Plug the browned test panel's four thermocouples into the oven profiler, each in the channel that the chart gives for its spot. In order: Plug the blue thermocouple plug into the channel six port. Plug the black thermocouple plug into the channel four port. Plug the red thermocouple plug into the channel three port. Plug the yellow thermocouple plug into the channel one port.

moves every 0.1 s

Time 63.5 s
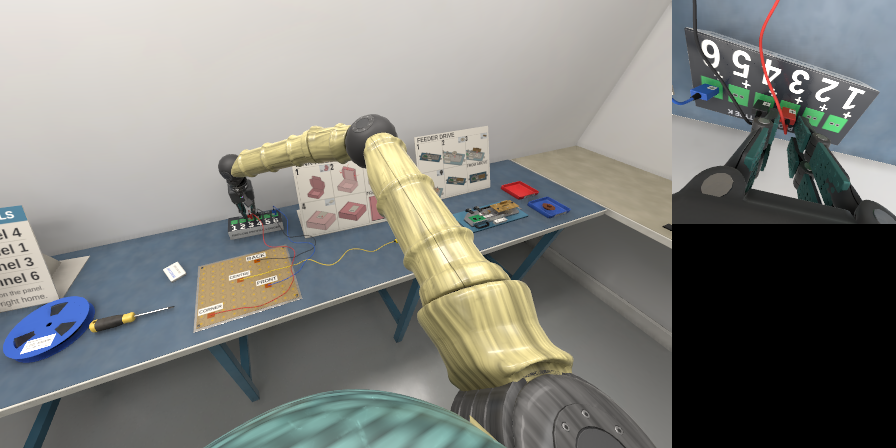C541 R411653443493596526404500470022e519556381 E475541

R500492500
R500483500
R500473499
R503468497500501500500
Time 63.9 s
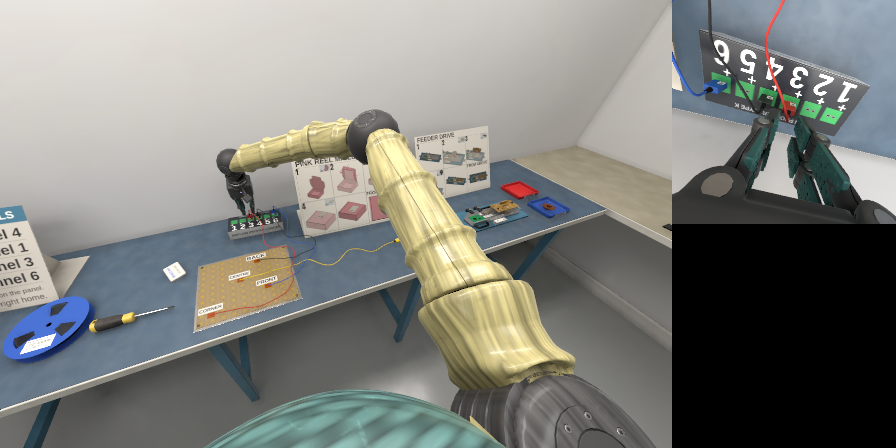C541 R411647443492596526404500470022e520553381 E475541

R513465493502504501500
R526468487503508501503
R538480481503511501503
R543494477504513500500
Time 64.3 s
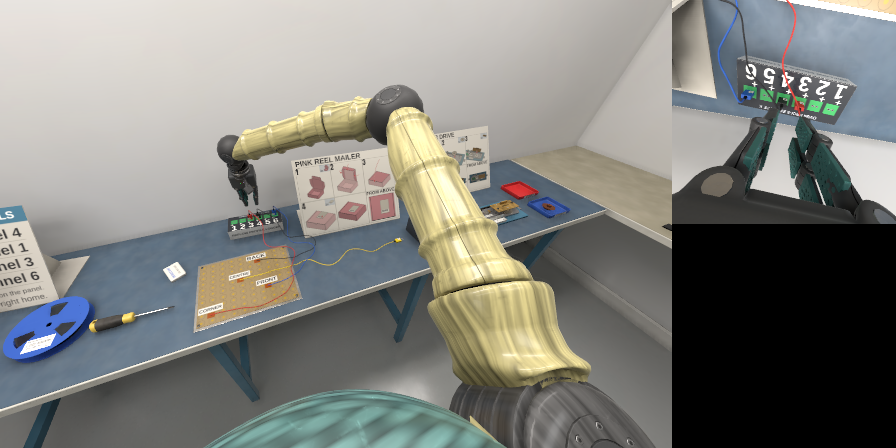C541 R421634438494595530402500481025e532541380 E475541

R546503476505514500500
R547504476505514500500
R549503476504514500500
R549503476504514499503
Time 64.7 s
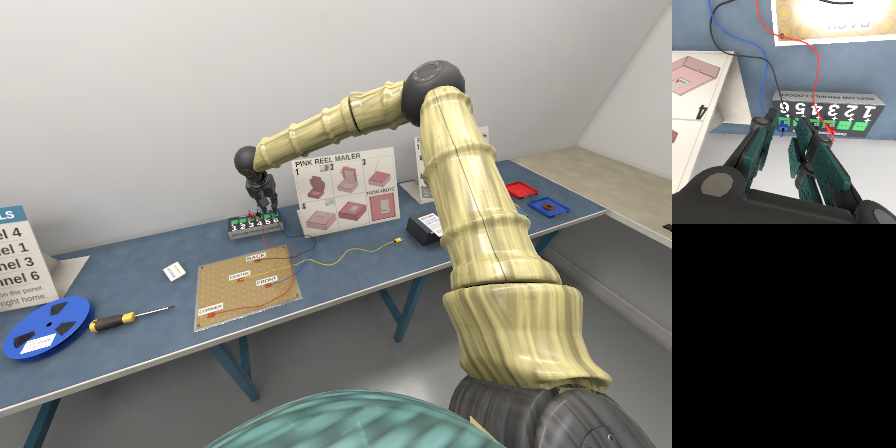C541 R442635427500592538400500501025e547531377 E475541

R548504476504514499500
R547504475504514499500
R548504475504515498500
R548503475505515498503
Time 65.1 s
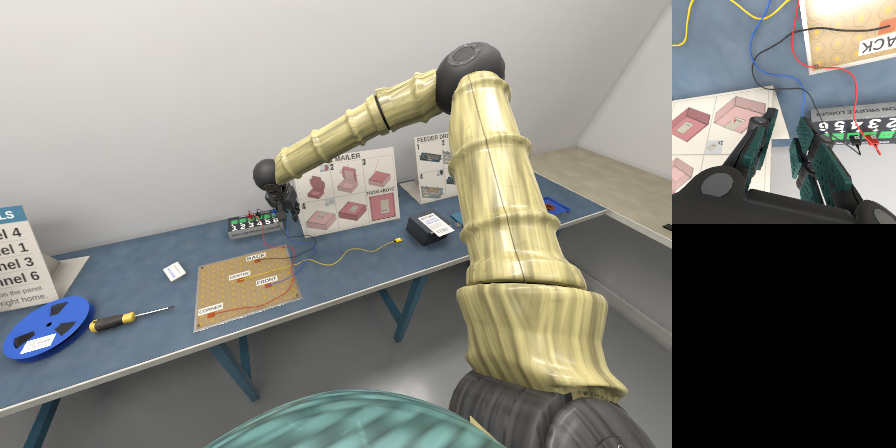C541 R462636417509589544402499521028e560524373 E475541

R548504475505514498500
R548504476504514497500
R548504476504515497500
R547504476504515497503
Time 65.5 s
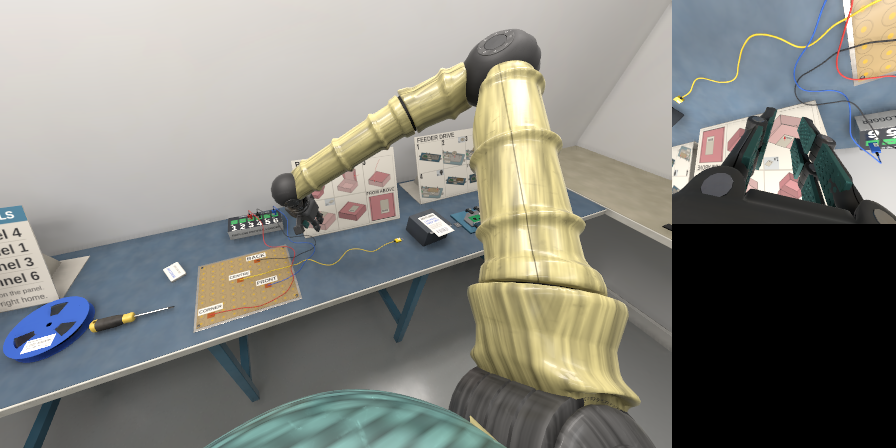C541 R482638406521586547409499541031e570520370 E475541

R549504478504515497500e522498494
R551505482504515496500e524501495
R551508492504515496500
R551511502504515496500
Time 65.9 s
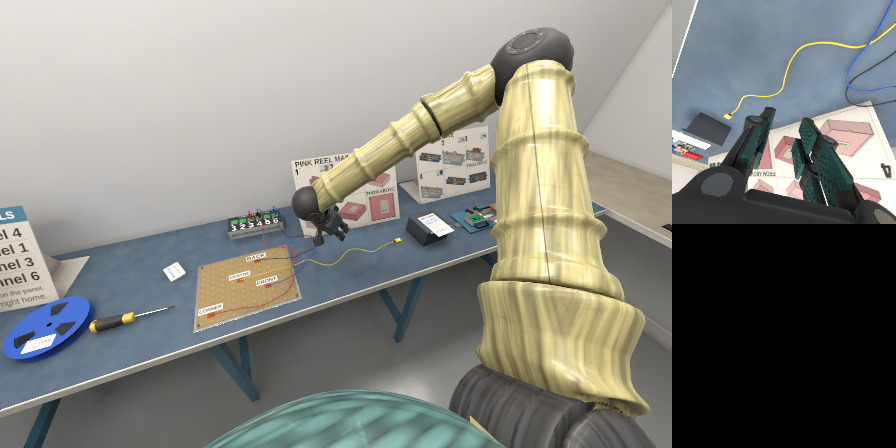C541 R504640399534582547420499559034e580520367 E475541

R551512511504515496500
R550512516504515496500e521511498
R549513518503515495500e519514500
R549513518503515495500
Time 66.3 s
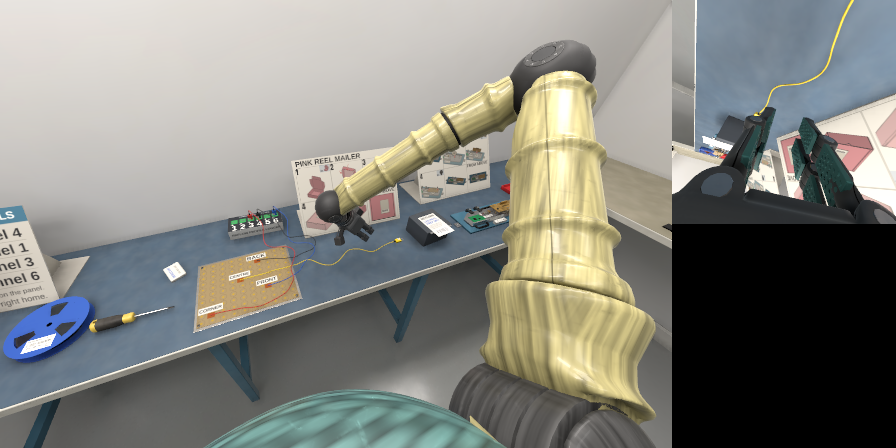C541 R525645405548577542434500575034e590525366 E475541

R549513519503514495500
R548514518503514495500
R543516516502514496500
R538518514502512497500
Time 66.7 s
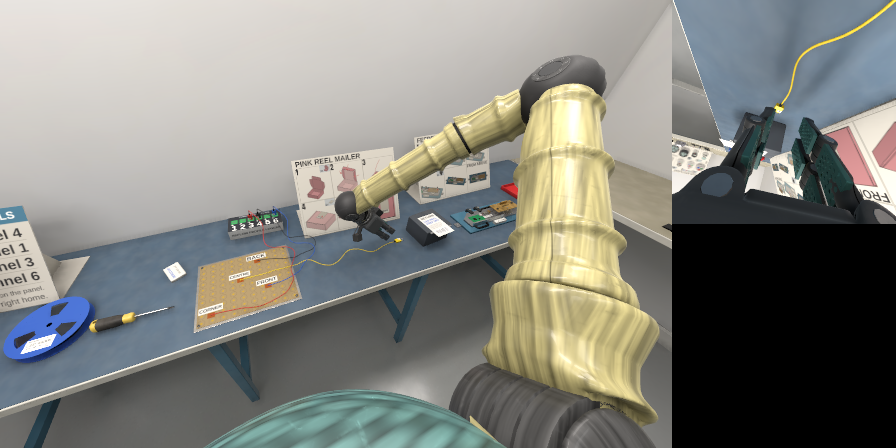C541 R545651412560572533451500587034e596529366 E475541

R530517511501510498500e509515502
R521513508501507499500
R514510505500505499500
R509508503500503499500
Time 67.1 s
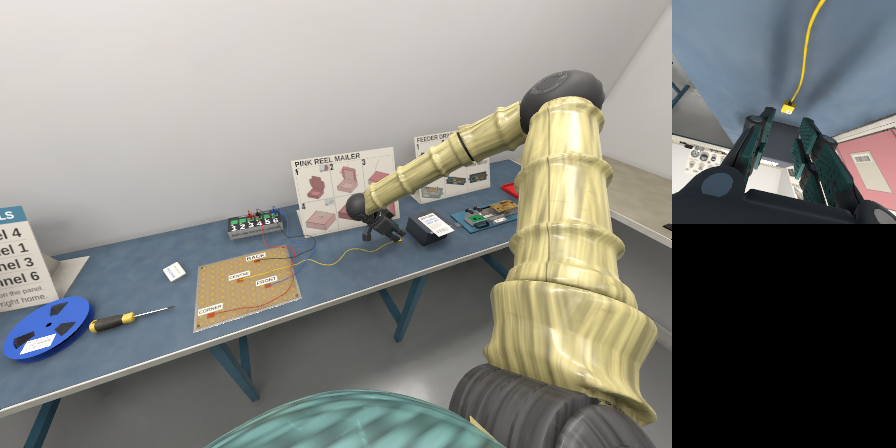C541 R556658416565571527462500592034e599534366 E475541

R506506502500502499500
R504504501501502500500
R502502500
hold
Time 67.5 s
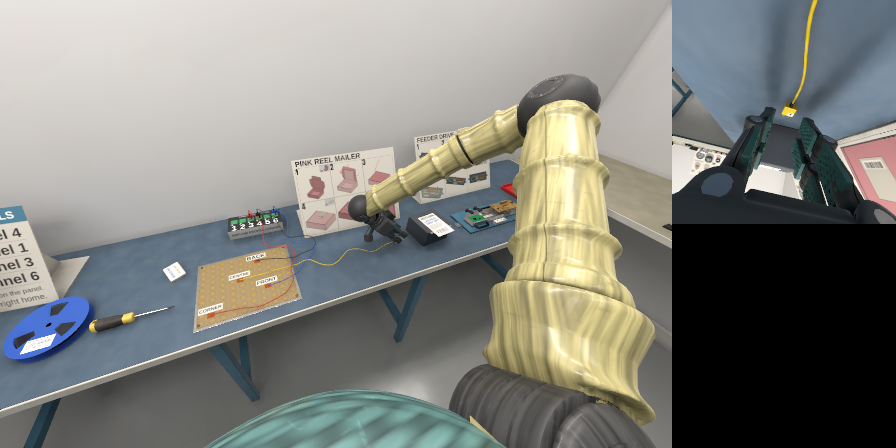C541 R558660416566571525465500593034e600536367 E475541

hold
R499499500
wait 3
R503503501
R506507503
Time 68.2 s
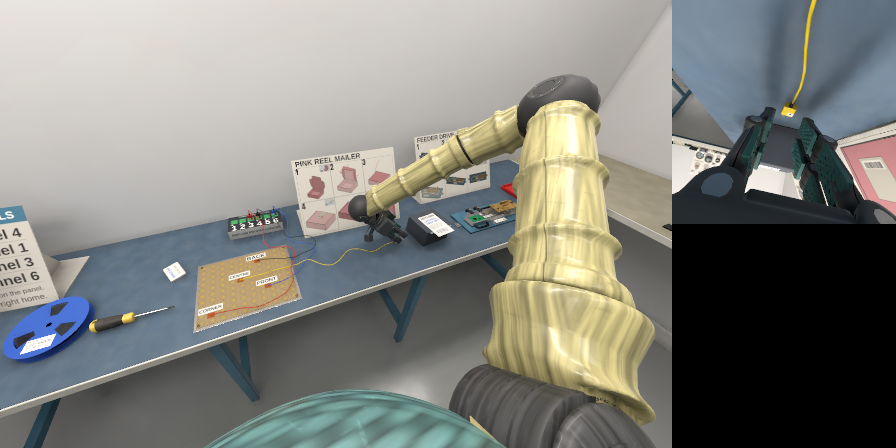C541 R558660417566571526464500593034e600536367 E475541

R507508503500501500500
R506506503
R504504502
R502503501
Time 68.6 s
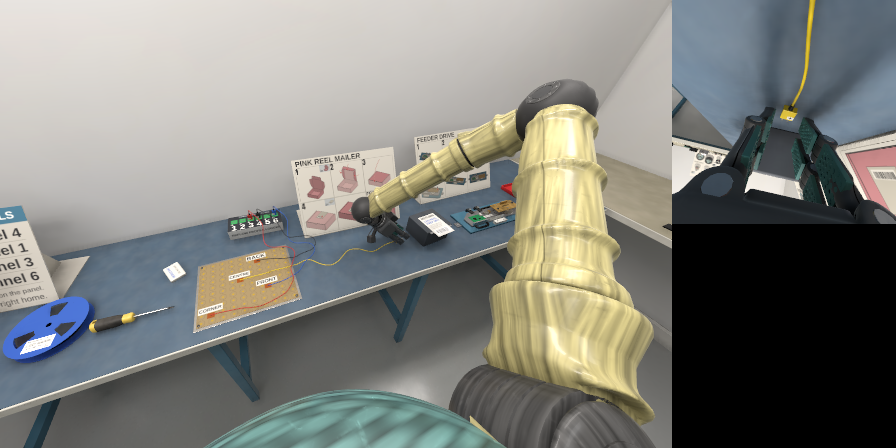C541 R561663418566571525465500594034e600538367 E475541

R502502500
R502501500
hold
hold
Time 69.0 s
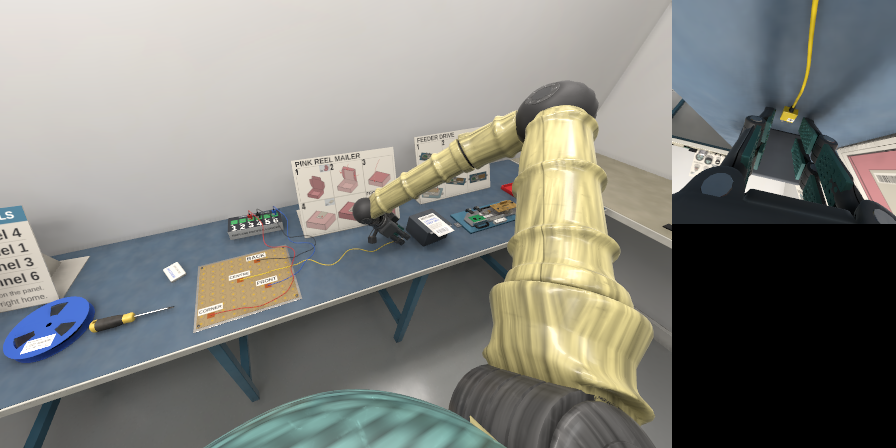C541 R562664418566571525465500594034e601538367 E475541

R499499500500500500481
hold
hold
hold
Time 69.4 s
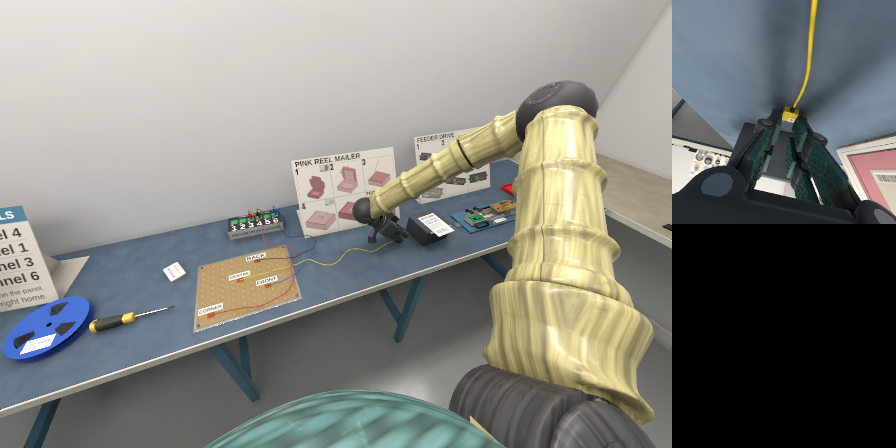C541 R562664418566571525465500594017e601538367 E475541

R500500499500500500497
hold
hold
R496491498499498501500
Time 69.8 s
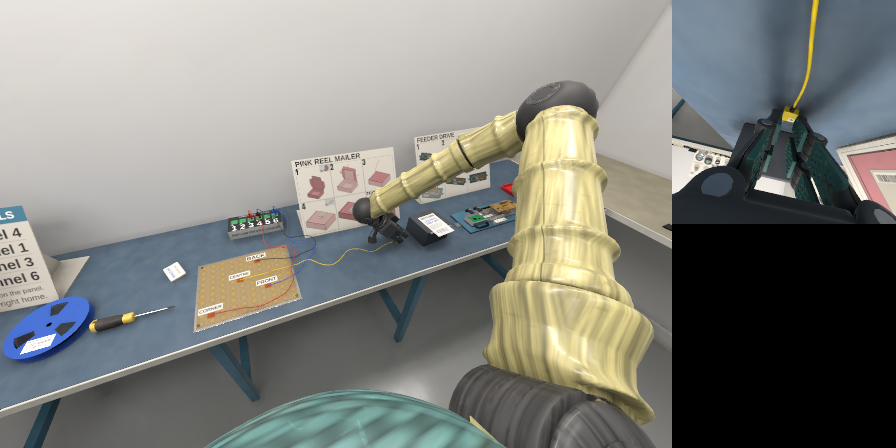C541 R562664418566571525465500594016e601538367 E475541

R491481497499495501500
R484473494499493502500
R478470491498491504500e512486488
R467472488497489505500e507487491
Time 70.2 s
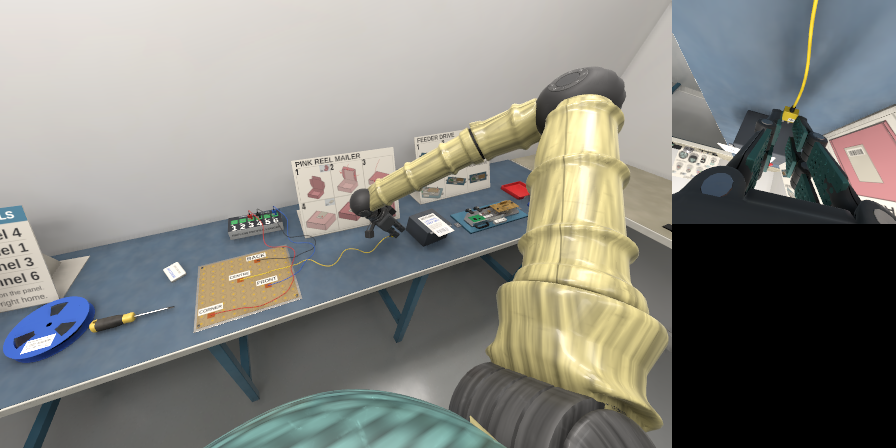C541 R554652416559575530454500589016e604532363 E475541

R459478485497487505500
R453484484497487505500
R450488482496488505500
R450490481496488505500
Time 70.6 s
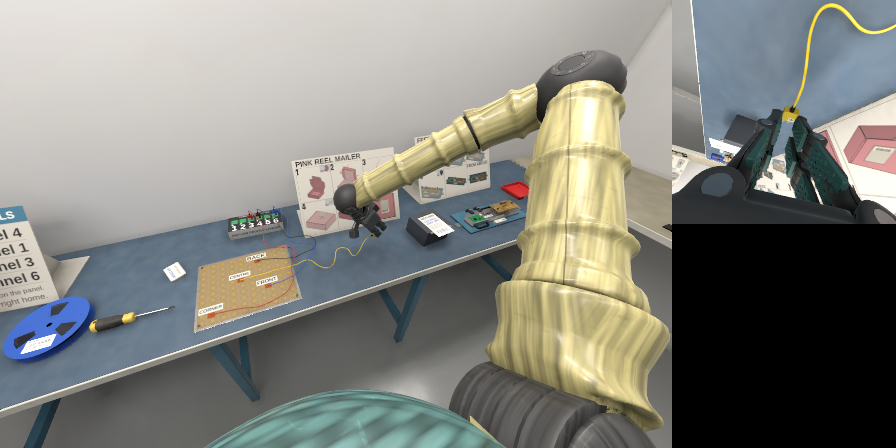C541 R534646408547580537438500579016e600527363 E475541

R451491482496488505500e483494505
R451491482495488506500
R450491482494487505500
R449491483495487505500
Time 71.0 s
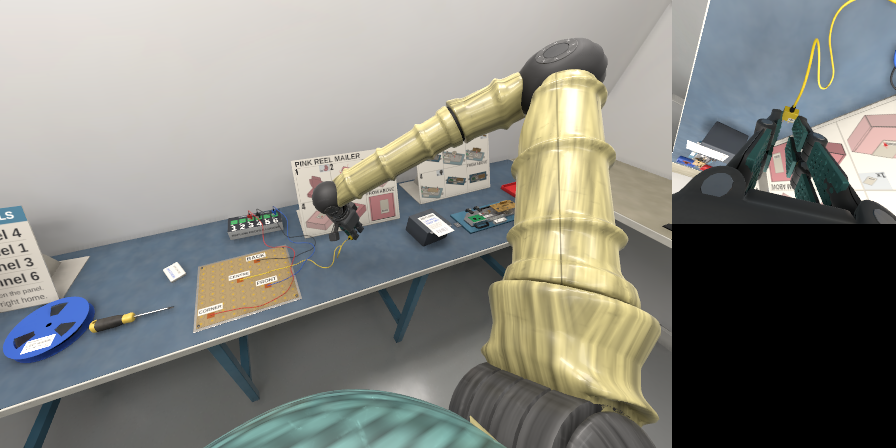C541 R512642401534586539424501565016e591523365 E475541

R448492485495487505500
R449494492494488504500e476499508
R448496499494488504500
R447499505494487504500
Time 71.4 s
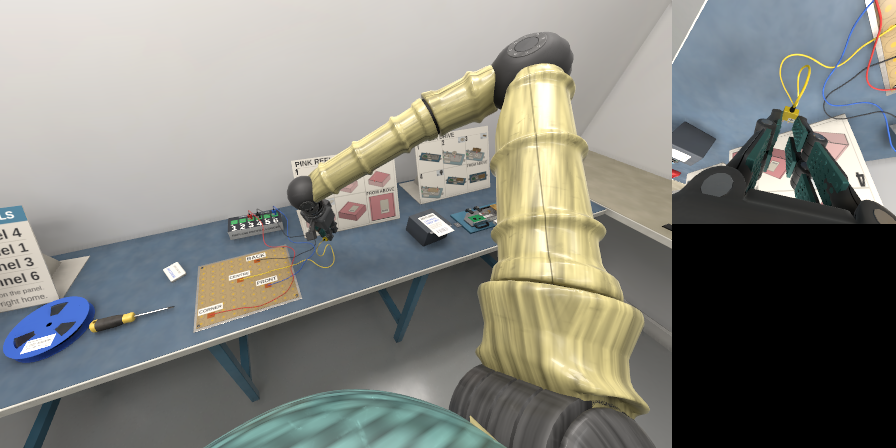C541 R490639398522590537414501551016e580521368 E475541

R446500509494487504500
R446501511494487504500
R447501511494487503500
R448501511493488503500
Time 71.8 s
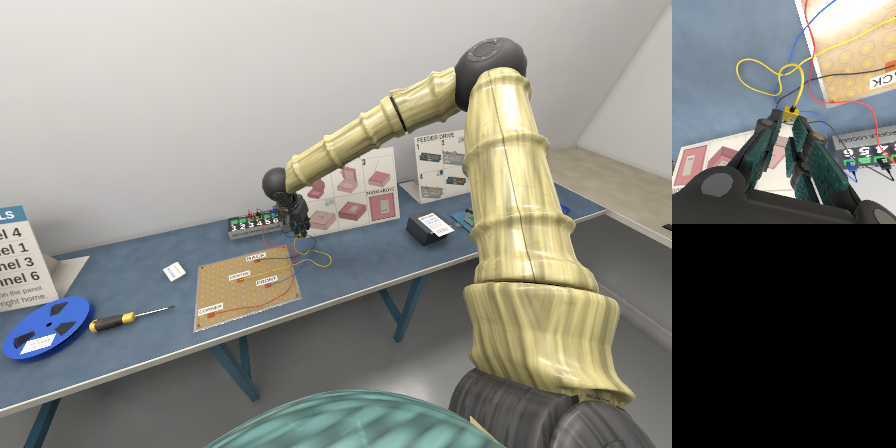C541 R468640403512594531406501533016e566523372 E475541

R447501511493488503500
R447501511494487503500e468518511
R447501511494487502500
R447502511494487502500
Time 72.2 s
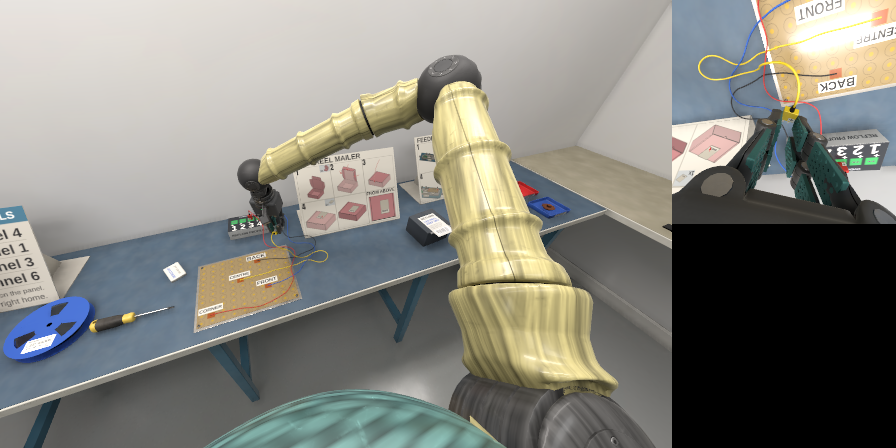C541 R445640407505597523401501515016e551530376 E475541

R447502511494488502500
R448501511494488501500
R448501511494487501500
R447501511494487501500
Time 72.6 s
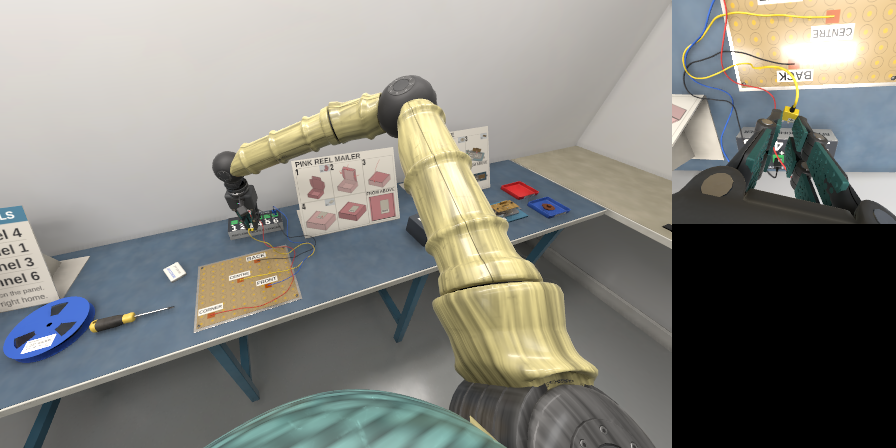C541 R423641412500599514400501496016e535538379 E475541

R449503511494488500500
R454508512494488500500
R461514512494488500500
R474518512495490500500
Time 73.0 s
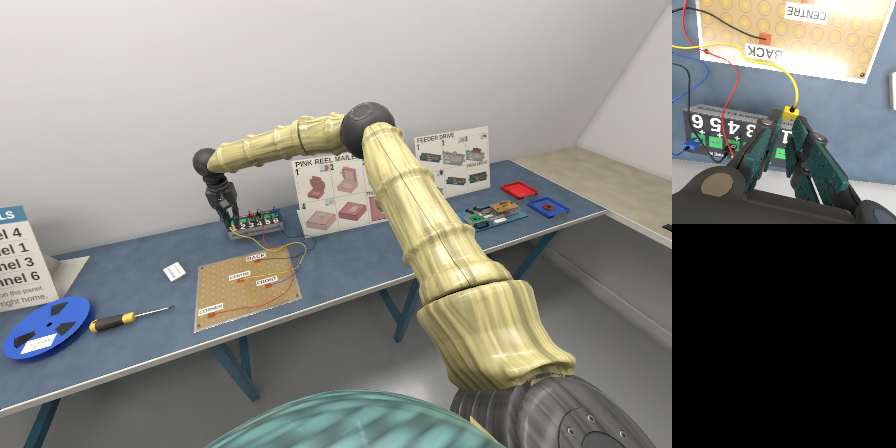C541 R405644417500600504402500479016e517550379 E475541

R487519510497493500500
R494516507498495500500
R497513504499496500500
R498510503499497500500
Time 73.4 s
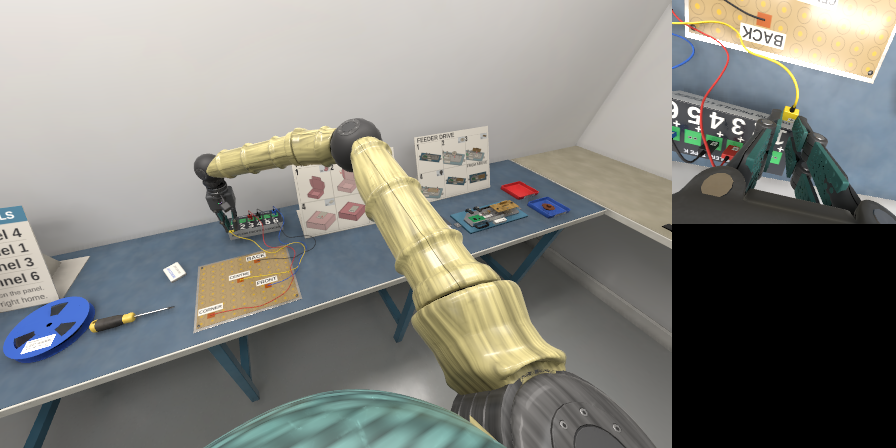C541 R402651419500600501404500471016e511558379 E475541

R499507502
R501503502
hold
hold
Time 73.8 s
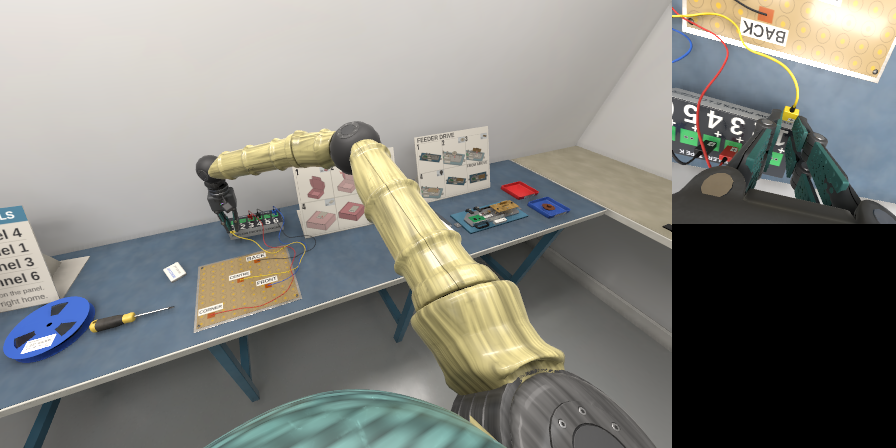C541 R402652420500600500404500471016e510559379 E475541

hold
hold
hold
R500500499
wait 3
R498502503
R497504506
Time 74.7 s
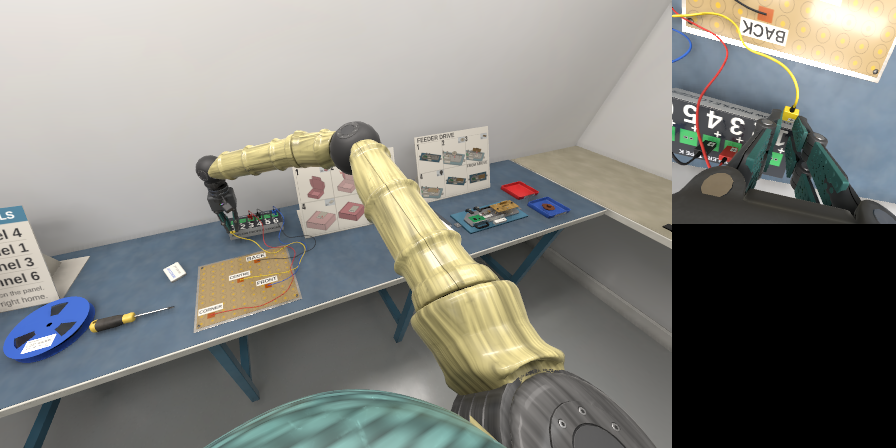C541 R402653421500600500404500471016e510560379 E475541

R497501507504500501500
R498496506508500502500
R499494505511500504500
R498495506512500504500
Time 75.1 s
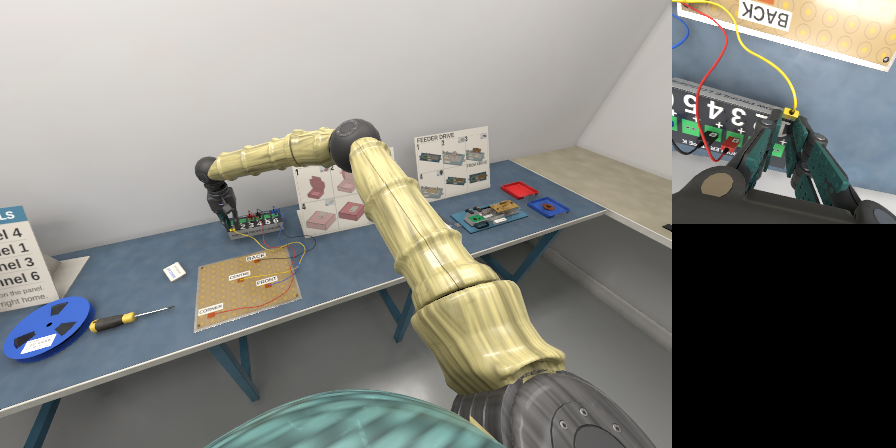C541 R401652423497599510404500471017e511557379 E475541

R498497507512500504500
R498498506511500503500
R499498503507500502500
R499496501504500501490
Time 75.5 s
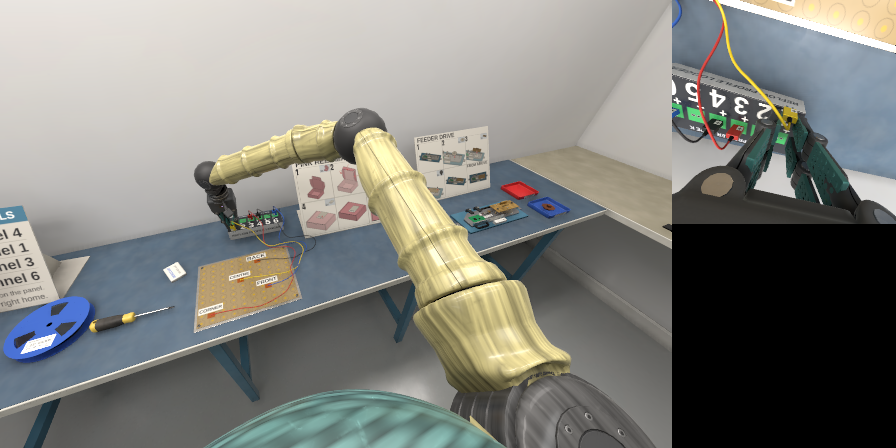C541 R401651425493597524404500471017e513552379 E475541

R500493500
R500491500500500500500
R498493505
R496496512
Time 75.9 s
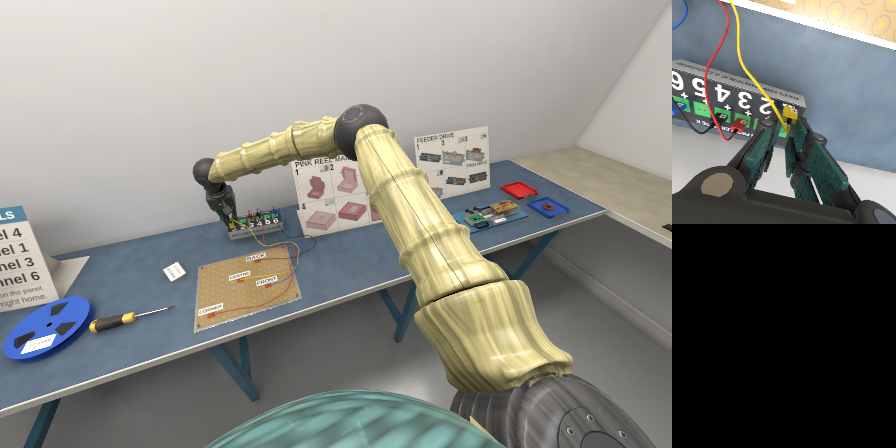C541 R400648426492597525404500471016e513551379 E475541

R494500518
R494501521
R495502518
R496501514
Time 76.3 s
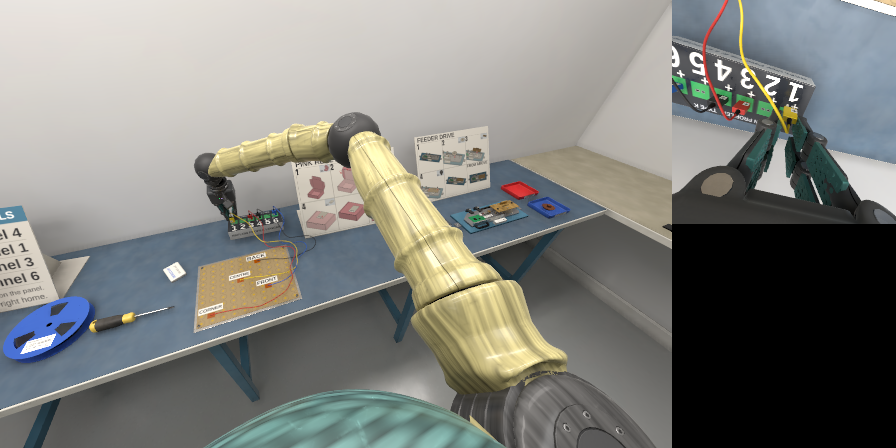C541 R398648434493597524404500471016e509555378 E475541

R497501510
R497501508
R498500505
R498500503
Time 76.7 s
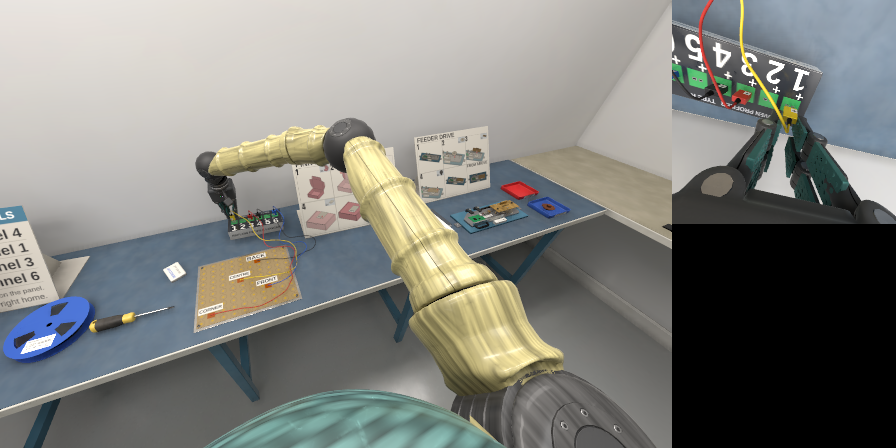C541 R397649438492597525404500471016e507557378 E475541

R499500501
hold
hold
R500499500
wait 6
R500501500
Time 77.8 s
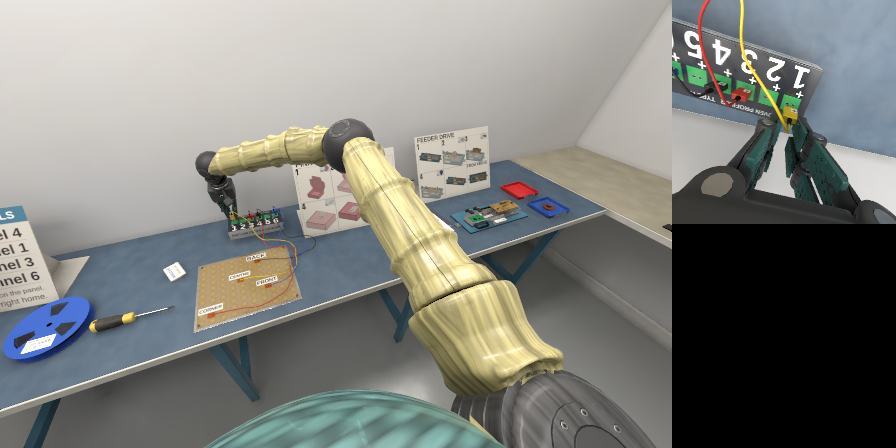C541 R397649438492597525404500471016e507557378 E475541

R500502500501500500500
R500502499
R500502499501500500500
R500504500
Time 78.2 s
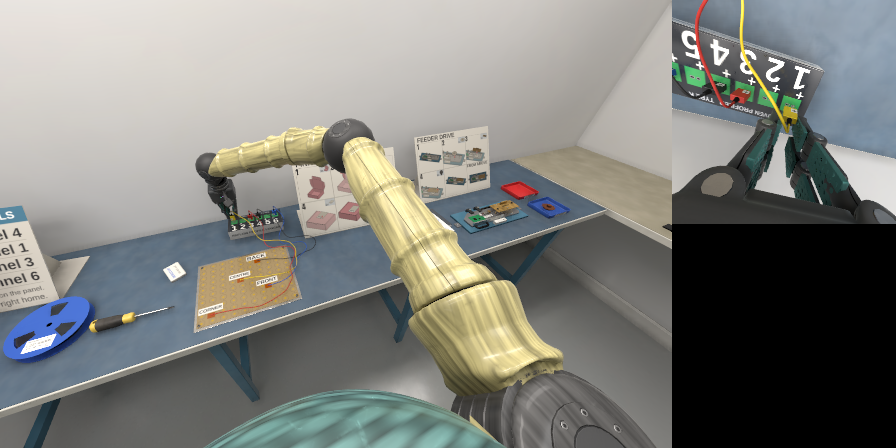C541 R397650438492596526404500471016e507557378 E475541

R500505500
hold
hold
R500505500
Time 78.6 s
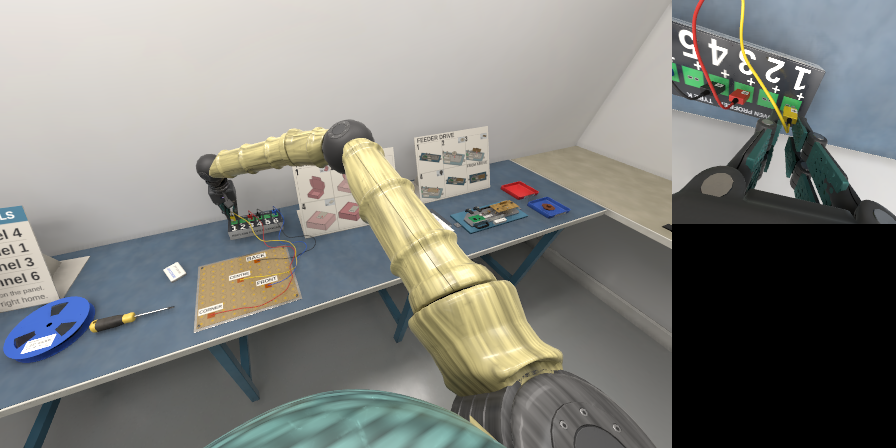C541 R397651439492596526404500471016e506558378 E475541

R500508500
R500510500
R499510501
R499513501
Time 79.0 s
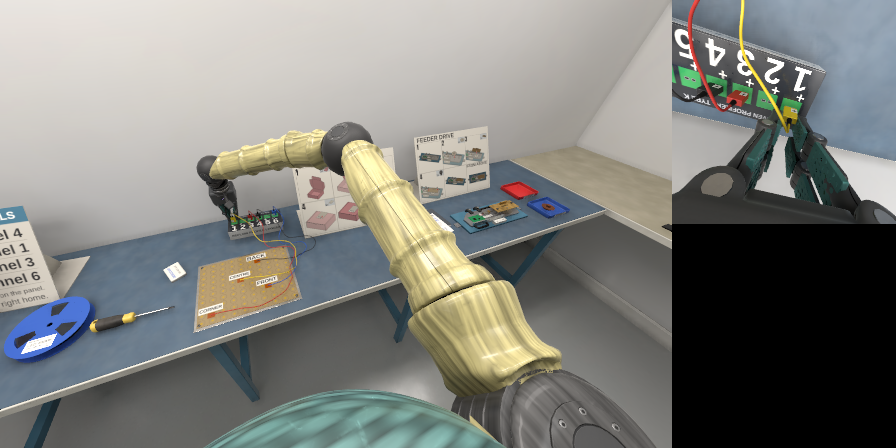C541 R396652439493596526404500471016e506559378 E475541

R499515501
hold
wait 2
R499507501
R499503500
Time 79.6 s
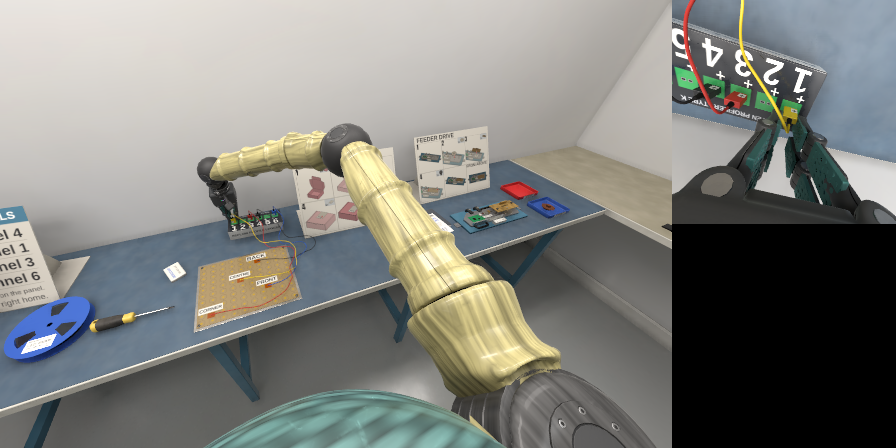C541 R396653439493596526404500471016e505560378 E475541

R499501500
R499499499
hold
hold
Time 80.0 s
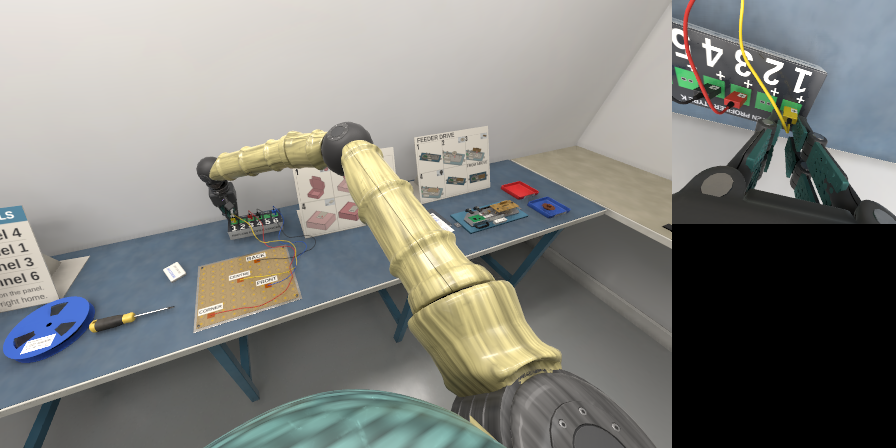C541 R397653438493596526404501471016e506559378 E475541

R500499500
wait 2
R500499500500500500510
R500499500500500500506
hold
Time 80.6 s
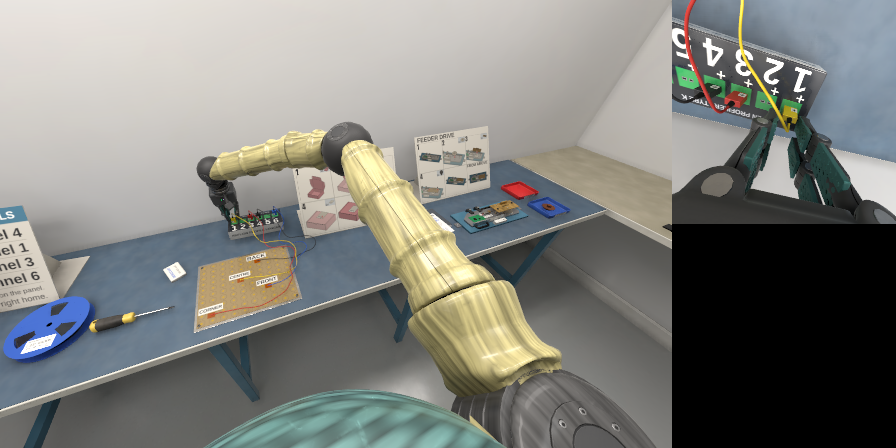C541 R397653439493596526404501471022e506559378 E475541

hold
hold
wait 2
R500492499
R500483499
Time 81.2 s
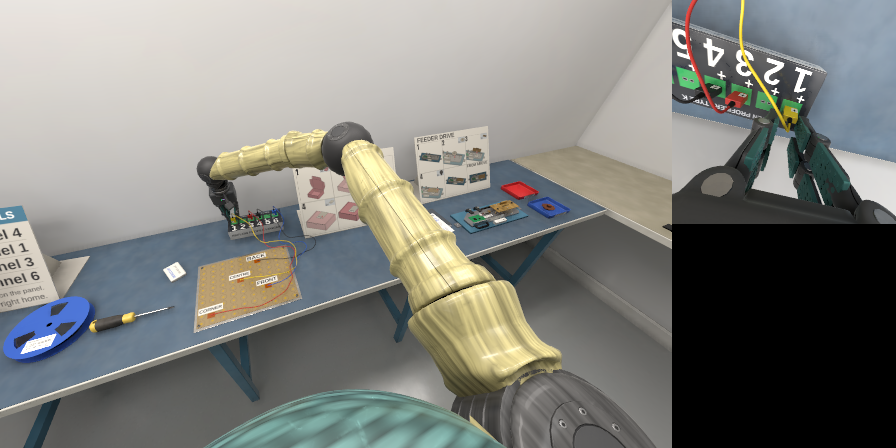C541 R397652438493596526404501471022e506558378 E475541

R500473500
R502468498500500500515
R509461495
R518458490500500500540
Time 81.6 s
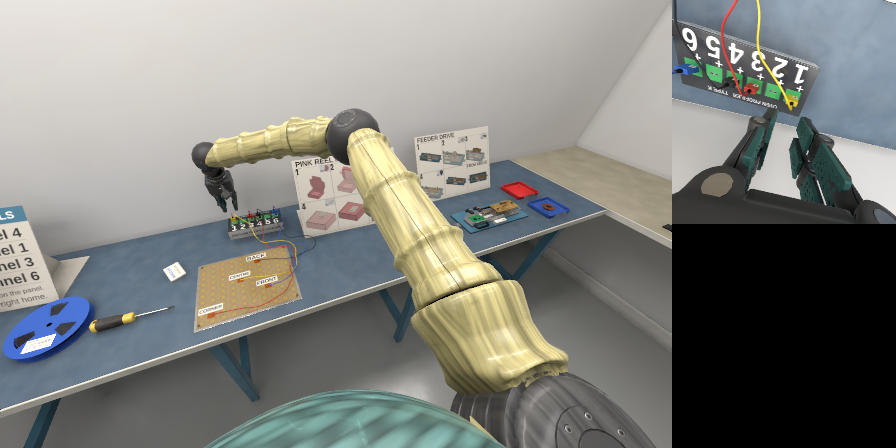C541 R398639437492596526404500471037e510551378 E475541

R529460486500500500528e536465500
R536468481500500500539e542467500
R538474481499500500500e544473500
R536477482499500500529e540477499
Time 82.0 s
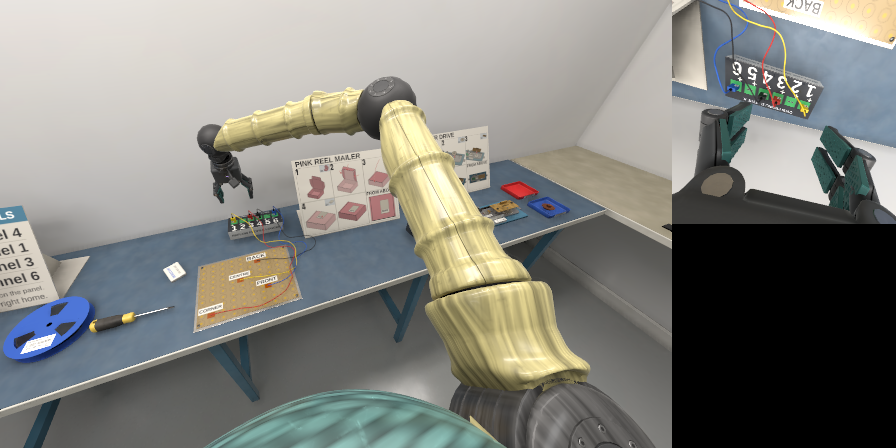C541 R412624431492596527404500471092e527537378 E475541

R530481485
R523486488499500500510
R517491492
R512494495
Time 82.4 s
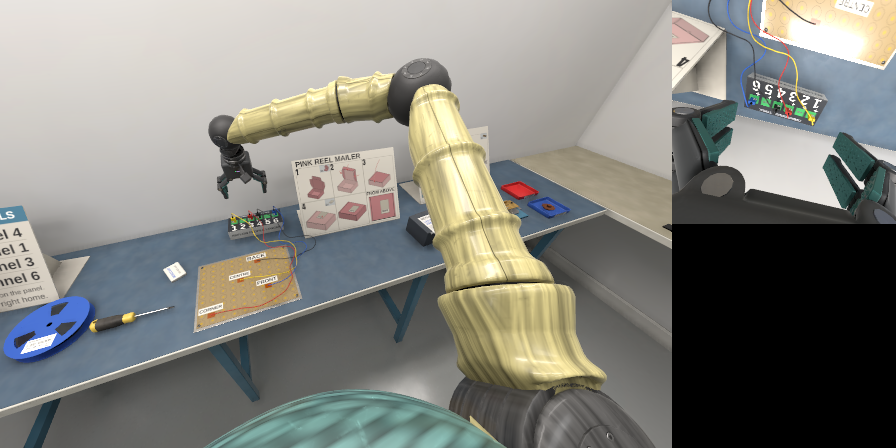C541 R423617425491596527404499471112e539531377 E475541

R506497497
hold
R499500500500500499500
hold
